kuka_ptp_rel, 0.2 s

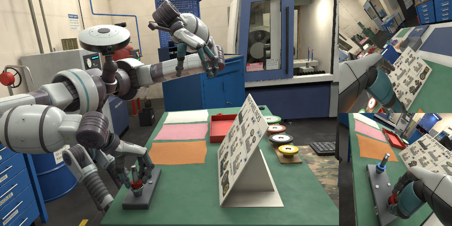R joints -21 97 47 118 118 -55 -48, 567 -354 83, 1 0 -100, 32 95 0, 31, tips 22 30 153, 30 81 155, 6 83 155. L joints 128 21 -59 109 67 -115 75, 657 -50 395, 0 0 -100, -100 0 0, 119, tips 21 14 152, 30 -130 154, 6 -130 154. Torso joints 382. Base. Camera 1184 -946 546, -57 77 -28, 82 57 -11

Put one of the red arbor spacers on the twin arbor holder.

R: PTP_REL {A1 -0.24, A2 0.07, A3 -0.25, A4 -0.04, A5 -0.08, A6 0.41, A7 -0.21}
R: GRIP(16.3)
